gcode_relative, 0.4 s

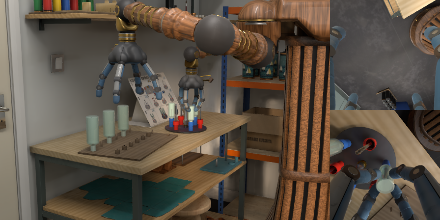R 454 -356 950, 0 -3 -100, 25 97 -3, 31, tips 0 -24 179, 25 0 179, 0 26 179, -25 0 179. L 503 446 1136, 0 0 -100, 0 -100 0, 195, tips 0 110 179, 110 0 179, 0 -110 179, -110 0 179. Base. Camera -25 1847 1357, 27 -95 -18, -96 -27 0

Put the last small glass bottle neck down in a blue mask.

T1 G91 G1 X0.2 Y-0.2 Z7.3 A0.0 B0.0 C0.0 S37.1
T1 M100 (thumb) 0.0 -7.1 0.7
T1 M100 (index) 7.5 0.4 2.0
T1 M100 (middle) 0.0 6.9 1.5
T1 M100 (ring) -8.7 0.0 1.7
